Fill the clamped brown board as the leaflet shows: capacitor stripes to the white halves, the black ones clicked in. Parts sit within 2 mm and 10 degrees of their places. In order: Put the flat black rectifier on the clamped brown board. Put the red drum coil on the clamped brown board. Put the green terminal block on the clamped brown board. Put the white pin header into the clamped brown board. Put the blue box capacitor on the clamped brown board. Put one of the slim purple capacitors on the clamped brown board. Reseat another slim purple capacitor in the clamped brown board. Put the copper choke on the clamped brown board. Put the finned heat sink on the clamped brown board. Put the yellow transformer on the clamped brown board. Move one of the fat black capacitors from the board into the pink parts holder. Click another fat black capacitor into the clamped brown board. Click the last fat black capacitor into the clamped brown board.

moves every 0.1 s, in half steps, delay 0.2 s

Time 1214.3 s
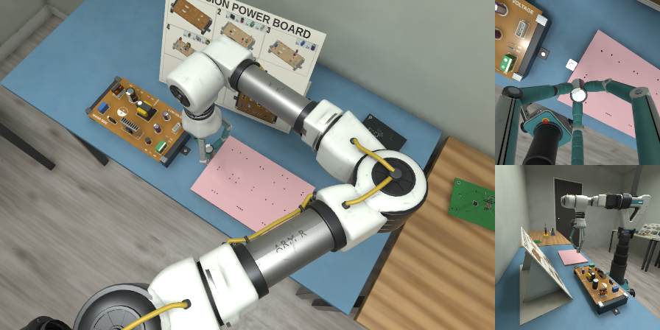C570 R479714341502600499591498459019t500486699i515509699m485509699e548627294

R391496559500392500500e419492594
R391498559502390499500e413490588
R390496562502390499500e407486584
R390496562503390501500m519490492
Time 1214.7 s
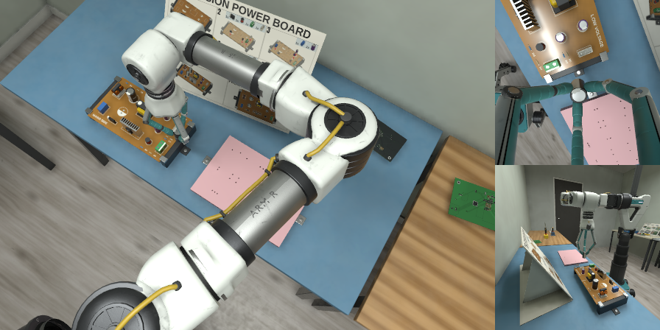C570 R460714353502600499597498524019t500486699i514509699m485509699e532626312

R390496562503392501500
R392500561503392501500
R393506558503392501500
R400526555502400499500
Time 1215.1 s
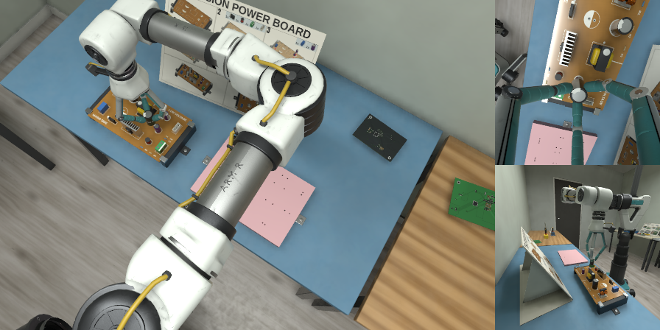C570 R440714364502600501562498579019t500486699i514509699m485509699e515624325

R412542547503412501500
R441548530503442501500
R473540513503470501500
R494524501
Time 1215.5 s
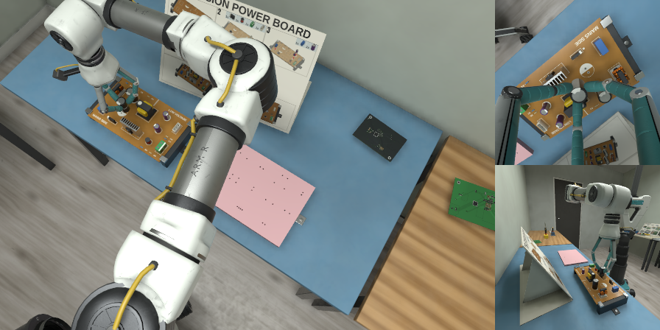C570 R423719374501600502508498600019t500486699i514509699m485509699e499628332

hold
hold
hold
hold
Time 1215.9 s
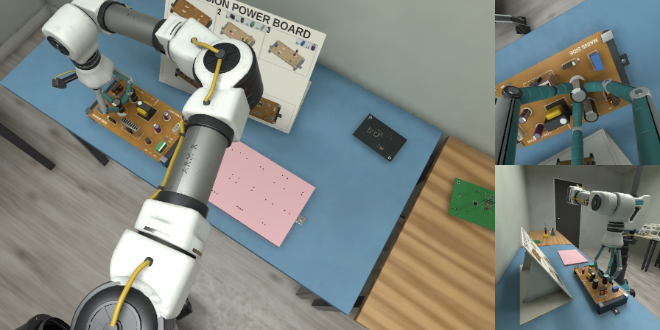C570 R421724375501600503500497600019t500486699i514509699m485509699e498629333

hold
hold
R500498496
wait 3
R501500497500498500500
R501502497501496502500e504498498
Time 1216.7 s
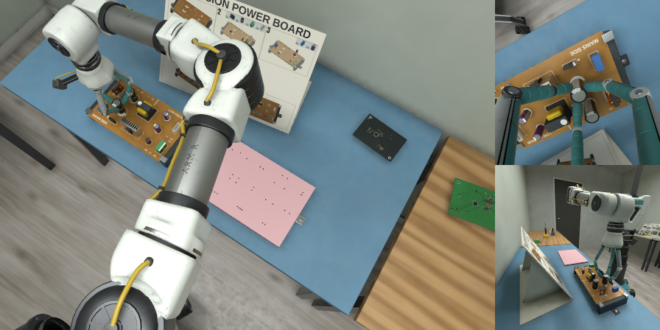C570 R421724375500600503500497600019t500486699i514509699m485509699e498629333

R501506497
R501506497
R501508497
R499508498t500510497i481491493m519491492
